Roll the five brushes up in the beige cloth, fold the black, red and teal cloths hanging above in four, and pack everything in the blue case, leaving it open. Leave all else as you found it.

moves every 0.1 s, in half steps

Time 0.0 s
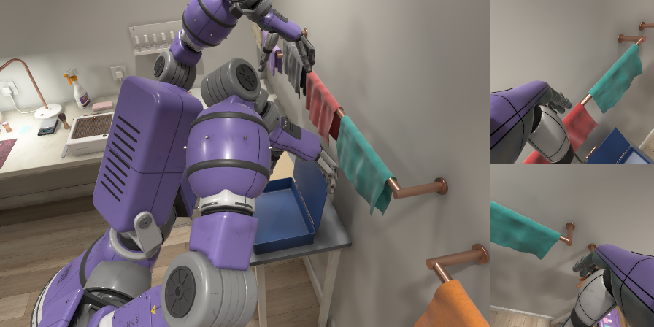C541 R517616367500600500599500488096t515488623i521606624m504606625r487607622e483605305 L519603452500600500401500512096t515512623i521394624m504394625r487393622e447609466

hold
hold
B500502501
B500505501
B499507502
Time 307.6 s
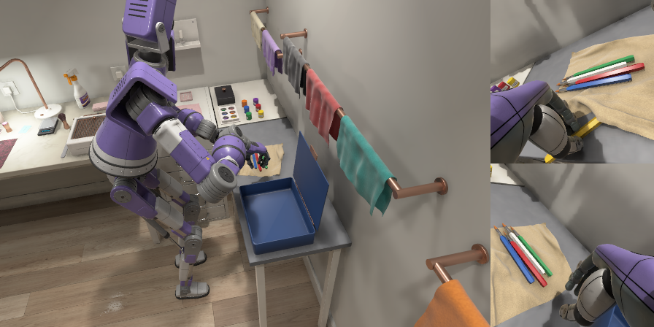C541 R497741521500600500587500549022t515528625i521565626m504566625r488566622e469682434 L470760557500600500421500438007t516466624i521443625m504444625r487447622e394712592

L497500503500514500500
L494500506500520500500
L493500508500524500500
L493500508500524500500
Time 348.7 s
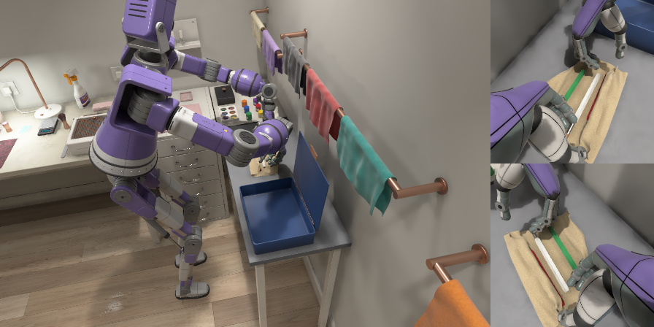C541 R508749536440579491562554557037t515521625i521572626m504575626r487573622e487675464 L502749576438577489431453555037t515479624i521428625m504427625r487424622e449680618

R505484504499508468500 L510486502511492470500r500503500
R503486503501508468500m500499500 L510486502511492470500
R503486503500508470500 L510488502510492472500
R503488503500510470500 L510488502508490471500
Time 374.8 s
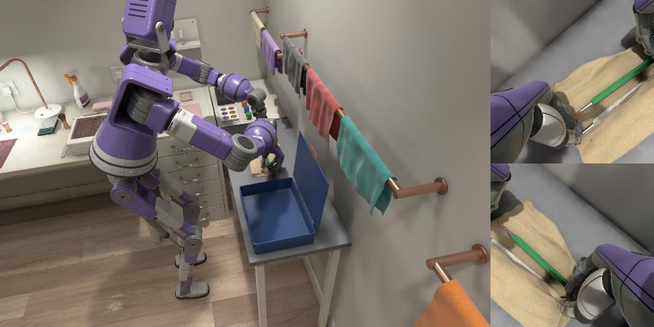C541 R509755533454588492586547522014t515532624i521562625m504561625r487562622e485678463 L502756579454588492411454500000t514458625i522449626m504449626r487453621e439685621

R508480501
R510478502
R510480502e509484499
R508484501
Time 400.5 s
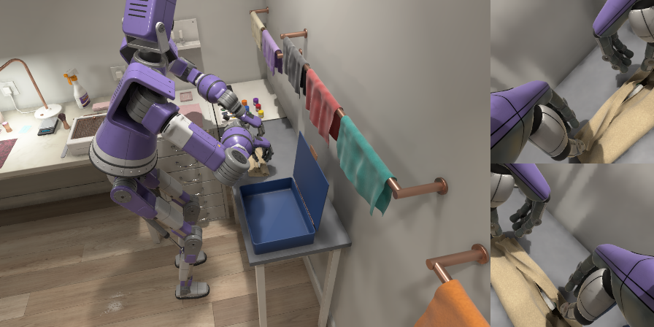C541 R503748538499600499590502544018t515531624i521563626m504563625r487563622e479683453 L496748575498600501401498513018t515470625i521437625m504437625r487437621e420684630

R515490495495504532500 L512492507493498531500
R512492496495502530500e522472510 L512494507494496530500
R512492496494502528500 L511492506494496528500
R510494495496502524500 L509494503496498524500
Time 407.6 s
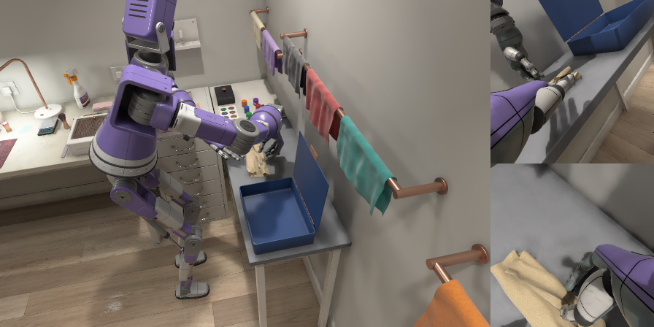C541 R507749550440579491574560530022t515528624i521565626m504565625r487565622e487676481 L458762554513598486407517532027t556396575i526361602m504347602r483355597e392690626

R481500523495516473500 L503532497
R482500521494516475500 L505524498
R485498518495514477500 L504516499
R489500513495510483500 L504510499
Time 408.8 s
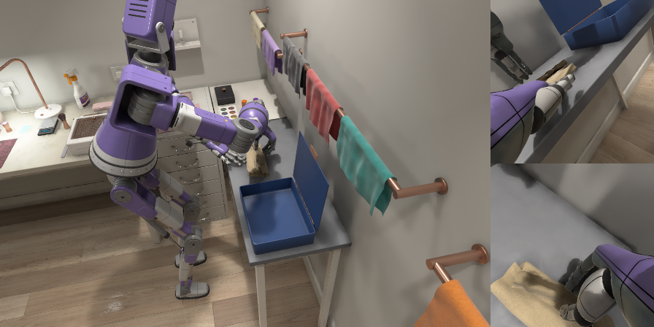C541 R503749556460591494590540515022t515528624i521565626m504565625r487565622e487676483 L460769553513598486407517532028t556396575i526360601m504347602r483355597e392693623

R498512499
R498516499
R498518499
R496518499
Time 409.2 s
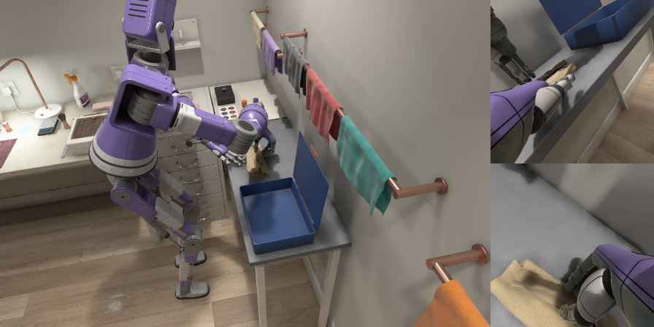C541 R503753556460591493590541515022t515528624i521565626m504565625r487565622e486678483 L460769553513598486407517532028t556396575i526360601m504347602r483355597e392693623

R496516499
R494512498
R492506499
R487502500
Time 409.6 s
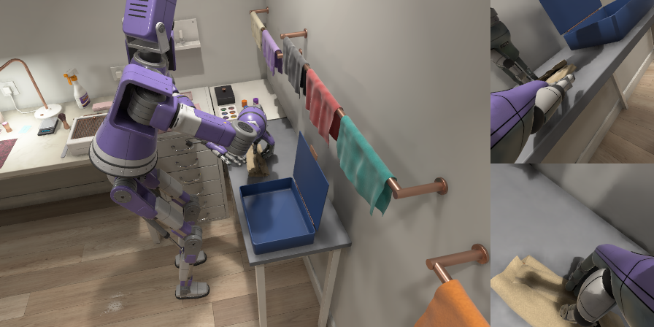C541 R501755556460591494590540515022t515528624i521565626m504565625r487565622e485679483 L460769553513598486407517532028t556396575i526360601m504347602r483355597e392693623

R485500499
R484498498
R486498497
R485498499
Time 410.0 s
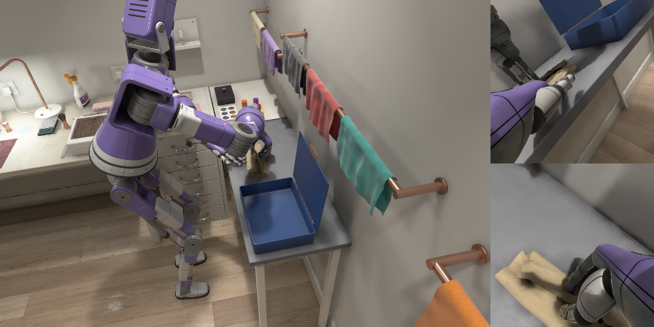C541 R498754555460591494590540515022t515528624i521565626m504565626r487565622e485680482 L460769553513598486407517532028t556396575i526360601m504347602r483355597e392693623

R485498499
R485498499e503496499
R485500499
R487498500
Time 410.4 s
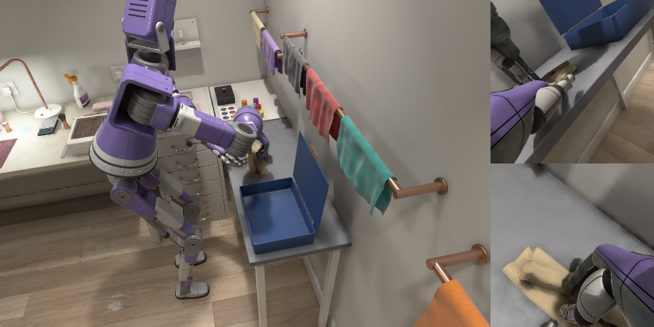C541 R496754555460592494590540515022t515528624i521565626m504565625r487565622e485679482 L460769553513598486407517532028t556396575i526360601m504347602r483355597e392693623

R486500497 L500502500
R488498498
R490500498
R494498500
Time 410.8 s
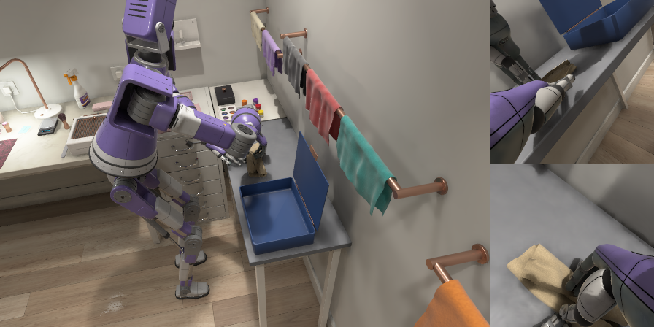C541 R493754555460591494590540515022t515528624i521565626m504565625r487565622e485680481 L460770553513598486407517532028t556396575i526360601m504347602r483355597e392693623

hold
hold
hold
R498500499
hold
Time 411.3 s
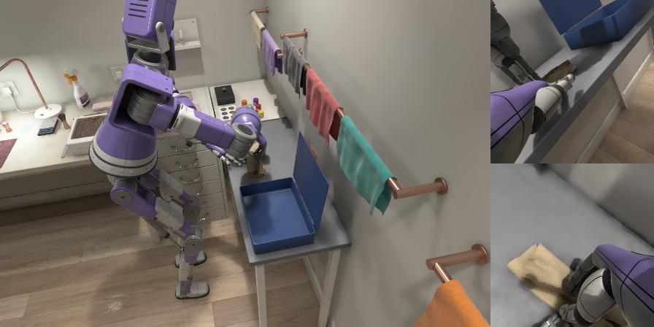C541 R493754555460591494590540515022t515528624i521565626m504565625r487565622e485680481 L460770553513598486407517532028t556396575i526360601m504347602r483355597e392693623

R494500500
R492500499
R490500498
R490500498
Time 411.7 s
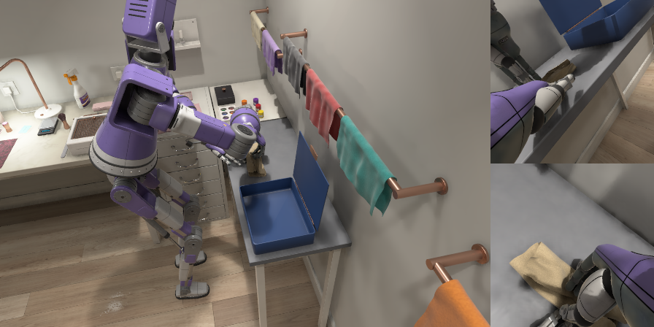C541 R491754555460591494590540515022t515528624i521565626m504565625r487565622e484680481 L460770553513598486407517532028t556396575i526360601m504347602r483355597e392693623

R489500500
R487500500
R487500500
R490500498
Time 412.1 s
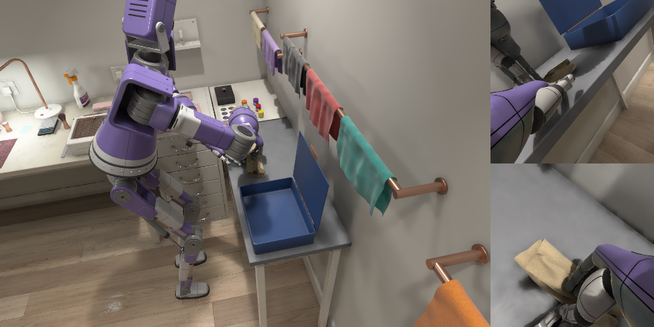C541 R489754555460591494590540515022t515528624i521565626m504565625r487565622e484681480 L460770553513598486407517532028t556396575i526360601m504347602r483355597e392693623

R490500498
R490500498
R492500499
R496500501
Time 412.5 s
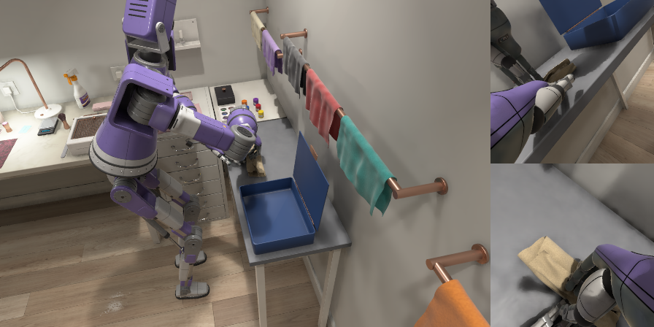C541 R487754554460591494590540515022t515528624i521565626m504565625r487565622e484681480 L460770553513598486407517532028t556396575i526360601m504347602r483355597e392693623

hold
hold
hold
R500496500
R502490501499500502500
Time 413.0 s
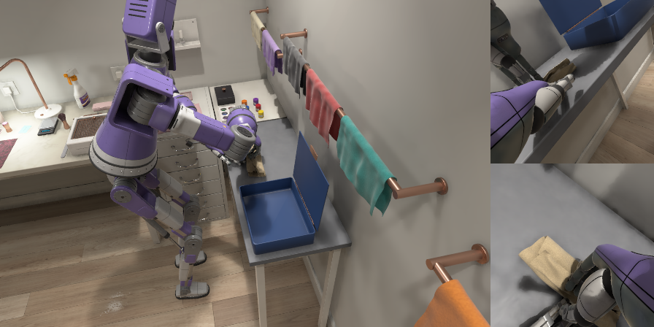C541 R487753555460591493590541515022t515528624i521565626m504565625r487565622e484681480 L460770553513598486407517532028t556396575i526360601m504347602r483355597e392693623

R508488503498500506500
R514488507497502509500
R519492511495504515500
R523496513493506521500
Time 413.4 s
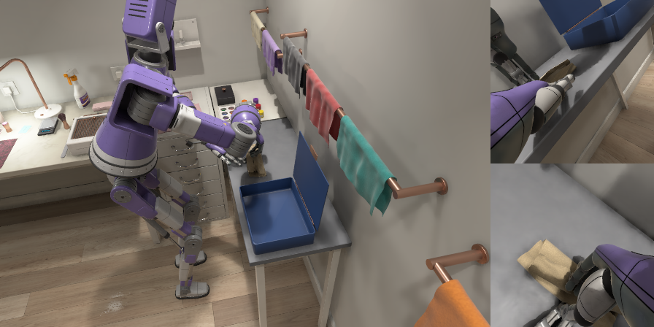C541 R489751556452588492587548512022t515528624i521565626m504565625r487565622e484680482 L460770553513598486407517532028t556396575i526360601m504347602r483355597e392693623

R520502509493506519500
R515506505495504513500
R508512503
R504514501
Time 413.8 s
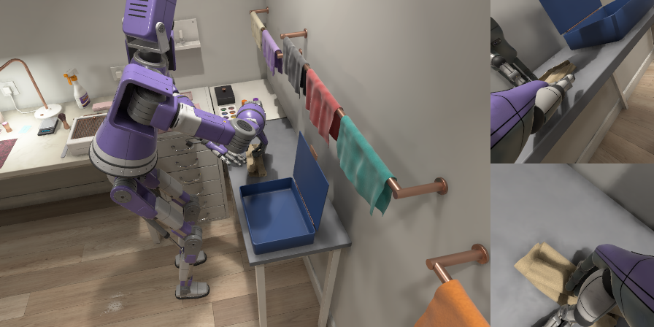C541 R492752557445583490583556508022t515528624i521565626m504565625r487565622e484679487 L460770553513598486407517532028t556396575i526360601m504347602r483355597e392693623

R496510501500500500500
R492506499e501498498
R488502498
R488502498
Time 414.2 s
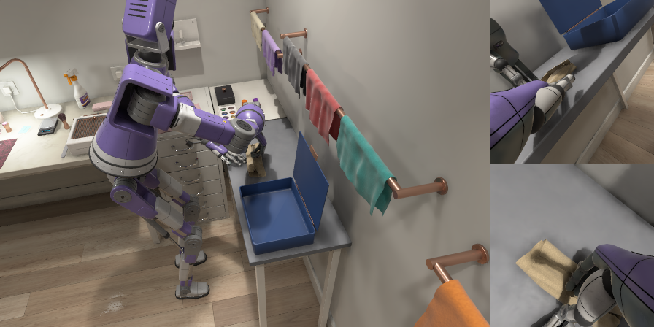C541 R490753557445583490583556508022t515528624i521565626m504565625r487565622e484680487 L460770553513598486407517532028t556396575i526360601m504347602r483355597e392693623

R485500499
R485500499
R487500500
R487502500
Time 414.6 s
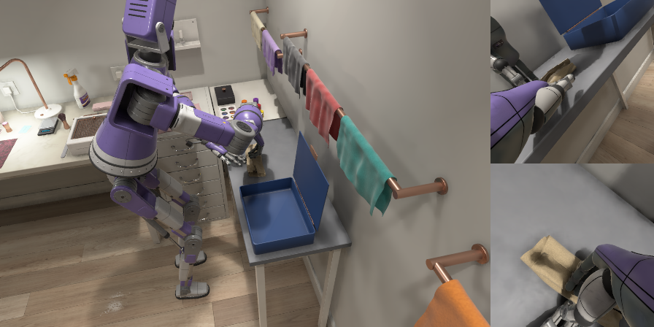C541 R487753557445583491583556508022t515528624i521565626m504565625r487565622e483680486 L460770553513598486407517532028t556396575i526360601m504347602r483355597e392693623

R485502499
R486502497
R488500498
R488500498
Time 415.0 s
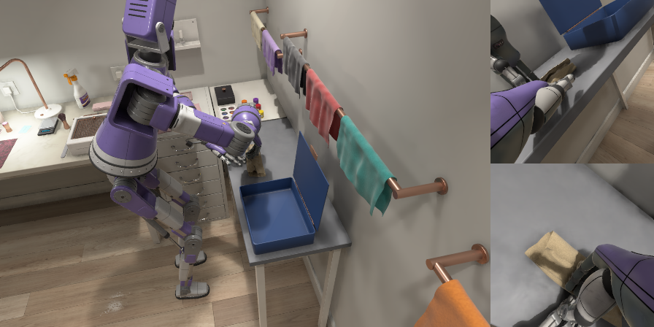C541 R485754557445583491583556508022t515528624i521565626m504565625r487565622e483681486 L460770553513598486407517532028t556396575i526360601m504347602r483355597e392693623

R490502498
R494502500
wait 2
Lr499500499
hold
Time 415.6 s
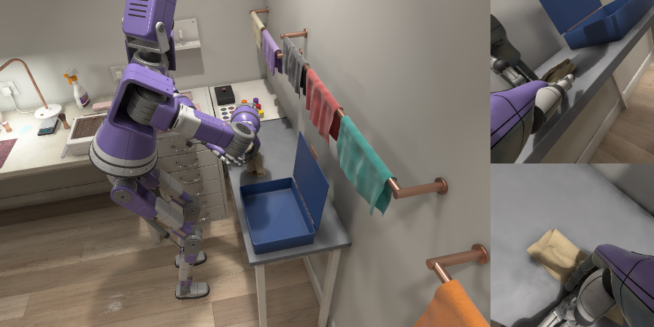C541 R484754556445583490583556508021t515529624i521565626m504565625r487565622e483682485 L460770553513598486407517532028t556396575i526360601m504347602r483356599e392693623

Rt500498501 Lr499499498
hold
hold
R498498499
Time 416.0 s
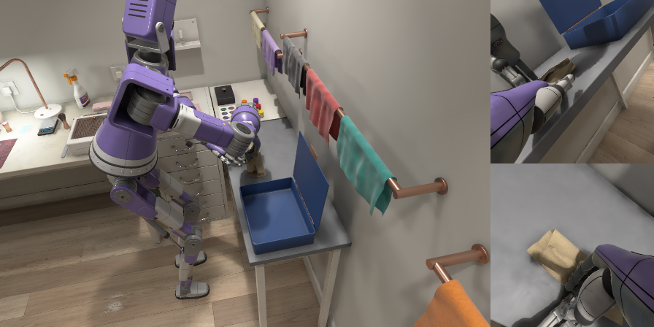C541 R484754557445583490583556508021t515529624i521565626m504565625r487565622e483681485 L459770553513598486407517532028t556396575i526360601m504347602r482357599e392693623

R498494499t501497501
R503484499
R507478498
R515472493t500499500 Lr500499499
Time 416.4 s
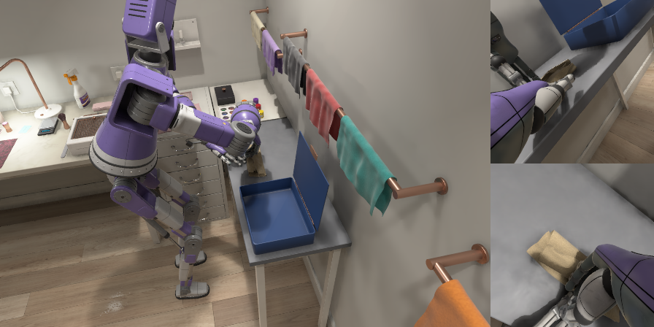C541 R484751556445583490583556508023t516527625i521565626m504565625r487565622e484680485 L460770553513598486407517532028t556396575i526360601m504347602r482355597e392693623

R520472486t500501499 Lr501500500
R527474478 Lr500500501
R534476470e516478472
R537476469
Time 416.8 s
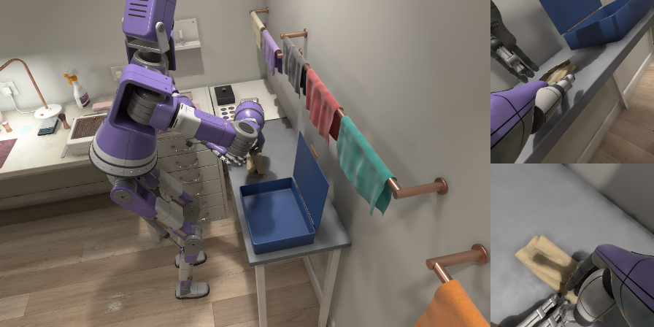C541 R489745552445583491583556508022t516528624i521565626m504565625r487565622e486677480 L460770553513598486407517532028t556396575i526360601m504347602r482354597e392693623

R539476469t499500500
R534478470
R531480473
R523486478
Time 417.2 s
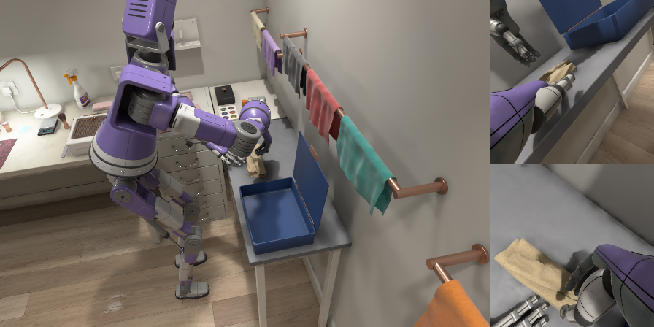C541 R497741546445583491583555508022t515528624i521565626m504565625r487565622e489673475 L460770553513598486407517532028t556396575i526360601m504347602r482355598e392693623

R513492488
R506496494
R503498499
hold
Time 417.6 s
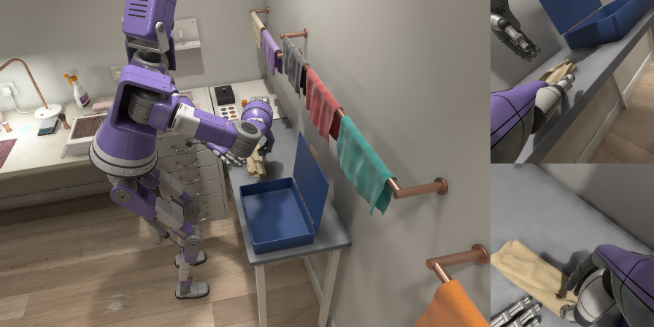C541 R498740544445583490583556508022t515528624i521565626m504565625r487565622e489673473 L460770553513598486407517532028t556396575i526360601m504347602r482355598e392693623

hold
R507502498 L500494500
R516504497502498501500 L498488499
R527504495503496499500 L498478499500498500500
R539506491503496497500 L500472500499496497500
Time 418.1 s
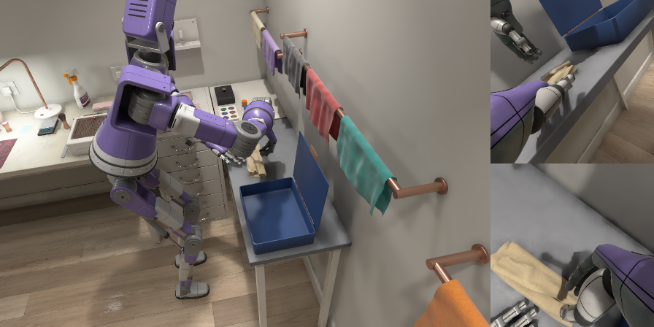C541 R501740544445583490583556510022t515528624i521565626m504565625r487565622e489673473 L459767553513598486407517532028t556396575i526360601m504347602r482355598e392692624

R550508490505496498500 L507478498498492493500
R557510489505494498500 L514488497496488488500
R557510489506494496500 L522498491493482485500e474524467
R557510489504494495500 L527506491492478482500e468530454
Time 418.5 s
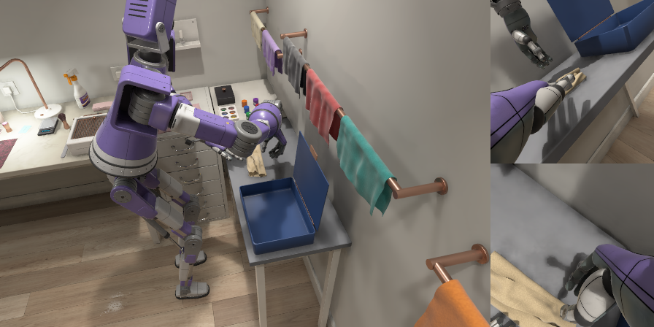C541 R512742542447584491583554515022t515528624i521565626m504565625r487565622e489672473 L462764552521596484406525524028t556396575i526360601m504347602r482355598e388694621

R557510489504494495500 L531510490492476480500
R558508491506494496500 L531512490493476478500
R553510489505494498500 L529512489493476478500
R548510490503494497500 L527514491492476480500
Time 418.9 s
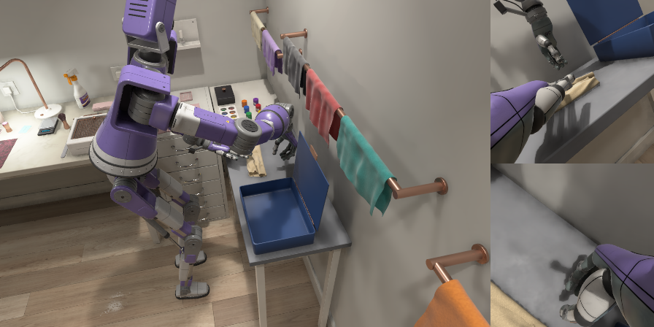C541 R524744539449586492583551520022t515528624i521565626m504565625r487565622e490671475 L469766550537591484408539506028t556396575i526360601m504347602r482355598e380701608

R534506493503496497500 L526512492493480483500
R522504497e504492506 L522512493497484486500
R511502498e503492503 L515514495
L508514496499496497500
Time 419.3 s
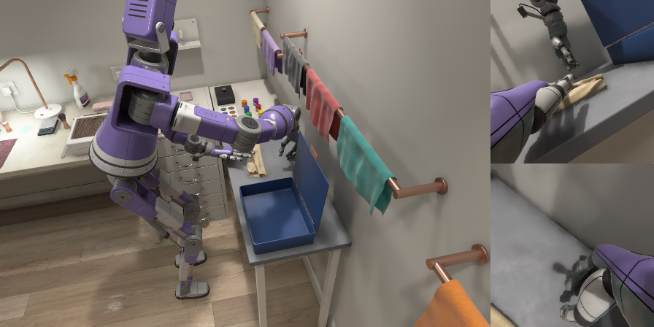C541 R529745538450586492584550522022t515528624i521565626m504565625r487565622e490670477 L474769548548587486412547495028t556396575i526360601m504347602r482355598e378706597

L506514500
L504514499
L504514501
L504512501
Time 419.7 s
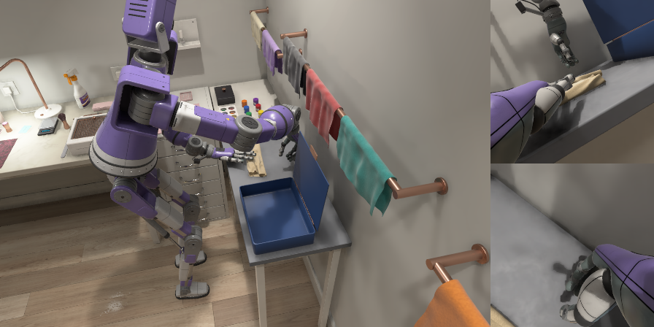C541 R529745538451587492584550522022t515528624i521565626m504565625r487565622e490670477 L475772548548587485412548494028t556396575i526360601m504347602r482355598e379707596

L502512501
hold
L500502500
hold
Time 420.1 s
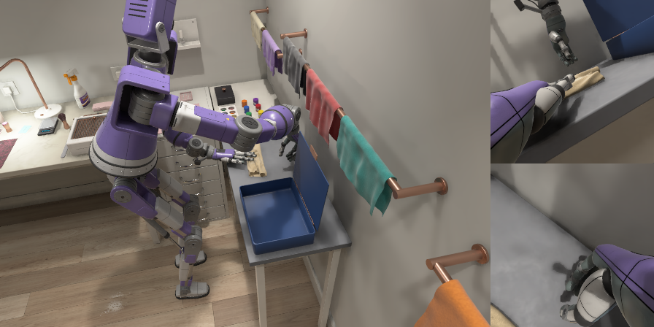C541 R529745538451587492584550522022t515528624i521565626m504565625r487565622e490670477 L475773548548587485412548494028t556396575i526360601m504347602r482355597e380707595

hold
L504502499
L506502500
L511500500
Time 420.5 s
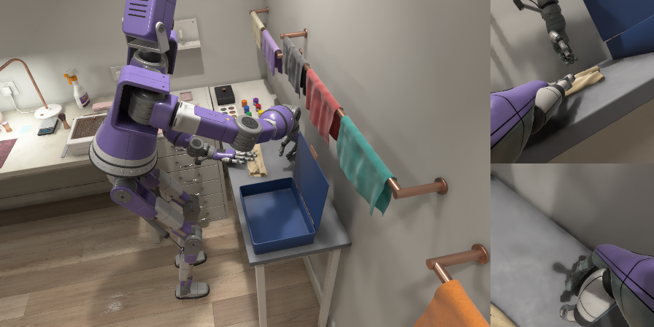C541 R529745538451587492584550522022t515528624i521565626m504565625r487565622e490670477 L476773548548587486412548494028t556396575i526360601m504347602r482355597e380707595

L515500501
L518500502
L520500503
L521500501
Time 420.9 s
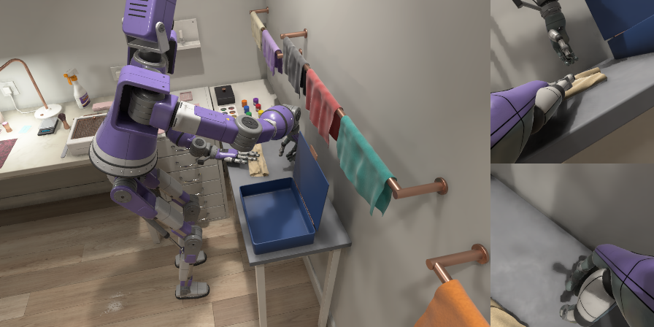C541 R529745538451587492584550522022t515528624i521565626m504565625r487565622e490670477 L479773549548587486412548494028t556396575i526360601m504347602r482355597e382708595

L521500501
L521500501
L518500502
L518500502
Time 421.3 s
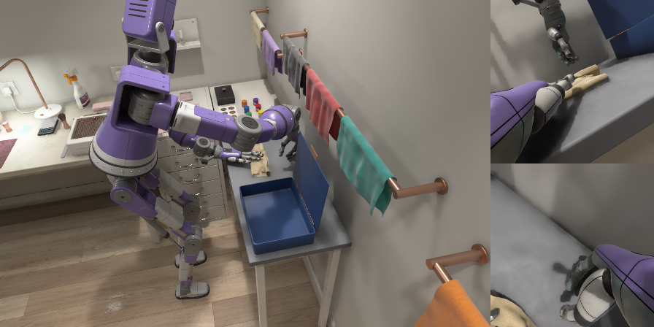C541 R529745538451587492584550522022t515528624i521565626m504565625r487565622e490670477 L483773549548587486412548494028t556396575i526360601m504347602r482355597e385709594

L519500500
L521500501
L521500501
L518500502
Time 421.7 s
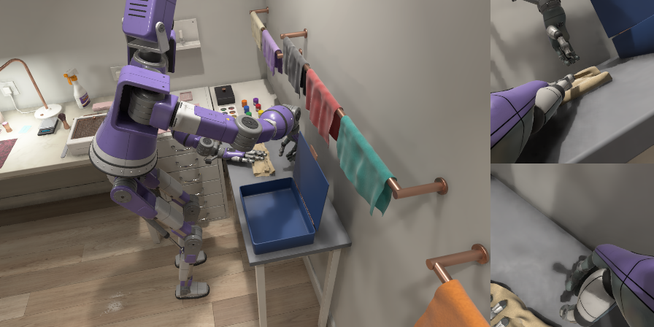C541 R529745538451587492584550522022t515528624i521565626m504565625r487565622e490670477 L488773549548587486412548494028t556396575i526360601m504347602r482355597e388710593

L516500502
L513500500
L508500501
hold
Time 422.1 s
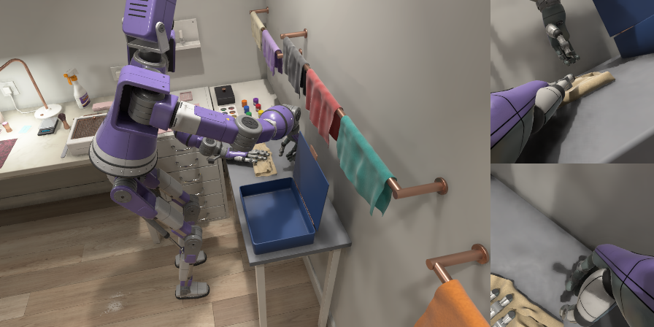C541 R529745538451587492584550522022t515528624i521565626m504565625r487565622e490670477 L490773549548587485412547494028t556396575i526360601m504347602r482355597e390711593

L502500501
hold
hold
hold
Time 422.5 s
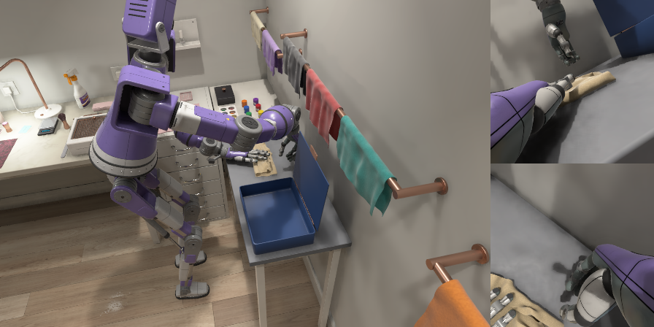C541 R529745538451587492584550522022t515528624i521565626m504565625r487565622e490670477 L490773549548587486412547494028t556396575i526360601m504347602r482355597e390711593

hold
hold
hold
hold
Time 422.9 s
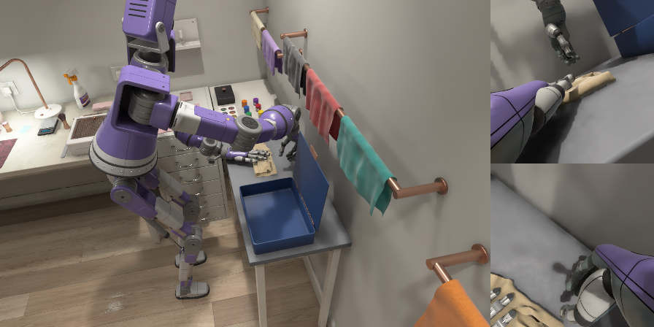C541 R529745538451587492584550522022t515528624i521565626m504565625r487565622e490670477 L490773549548587486412547494028t556396575i526360601m504347602r482355597e390711593

R501500503500498500500 L502500501
R502500505 L504500499
R505502510 L511500500
R508502513501498503500 L515500501
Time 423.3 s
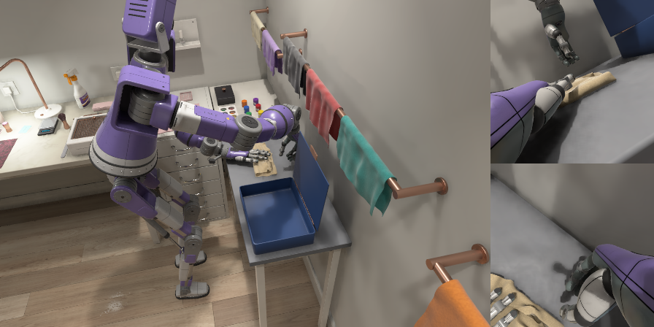C541 R530745539451587491584550523022t515528624i521565626m504565625r487565622e490670479 L492773549548587486412548494028t556396575i526360601m504347602r482355597e391711593

R511502517 L516500502e518502504
R513502517501496503500 L518502502
R512504519 L518500502
R512504519501496503500 L519500500
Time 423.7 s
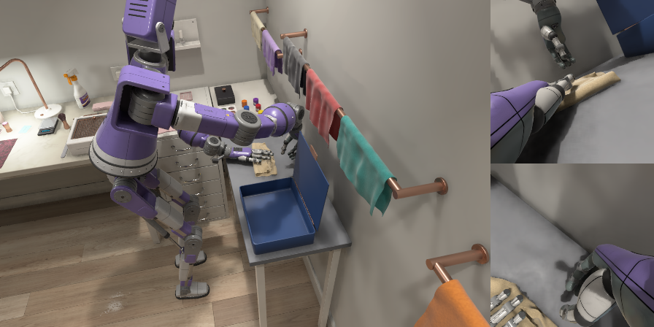C541 R532746543449586491582552525022t515528624i521565626m504565625r487565622e489670486 L495773550548587486412547494028t556396575i526360601m504347602r482355597e394711593

R511502517 L519500500
R510502514502498501500 L516500502
R507502511502498501500 L512500502
R504502508 L508500501
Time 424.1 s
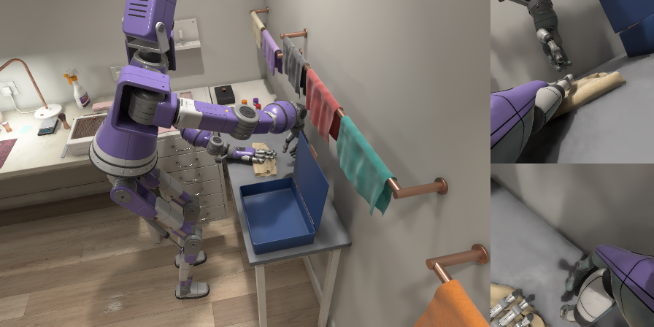C541 R534746546448585491581552527022t515528624i521565626m504565625r487565622e488669493 L498773550548587486412547494028t556396575i526360601m504347602r482355597e397712592

R502500505
hold
L500500500
hold
Rt500498500i500502500m500502500r500502500
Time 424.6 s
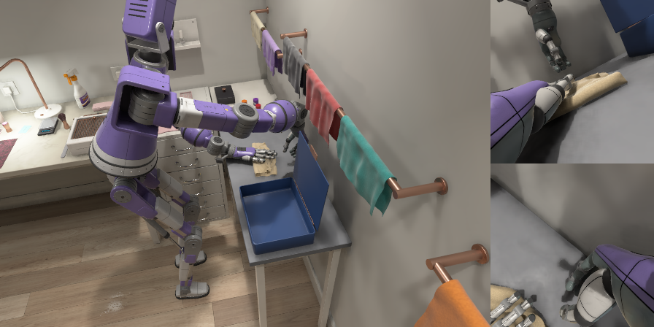C541 R534746546448585491581552527022t515528624i521565626m504565625r487566622e488669495 L499773550548587486412547494028t556396575i526360601m504347602r482355597e397712592

L500496500
R499500502 L498490499
R497498503 L496482501
R496496505 L491476501500502500500
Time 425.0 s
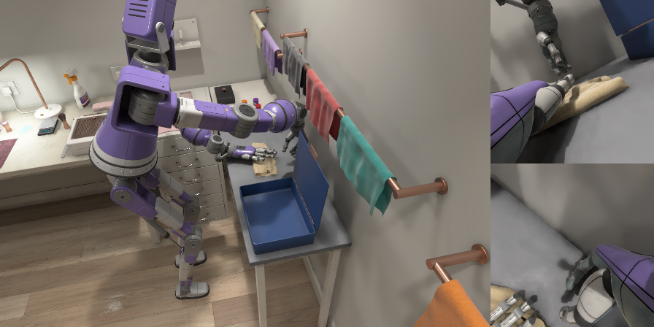C541 R534746547448585491581552527026t515526624i521567626m504567625r487567622e488669494 L498771550548587486412547494028t556396575i526360601m504347602r482355597e397711593

R496494505502498501500 L482474502503506503500
R495494507 L471476504504510508500
R495496509 L459482507504514512500
R494498511500498500500 L452484508505518515500
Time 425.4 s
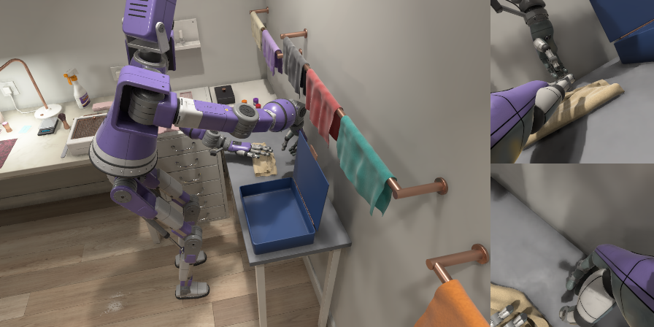C541 R533745548448585491580552528026t515526624i521567626m504567625r487567622e488669494 L491766551541590484409542502028t556396575i526360601m504347602r482355597e395708602

R489500513 L448486509507518515500
R486502516501498498500 L445486510507520517500
R485504518503498499500 L445488510507520517500
R484504520503498499500 L445486510507520517500e515454565
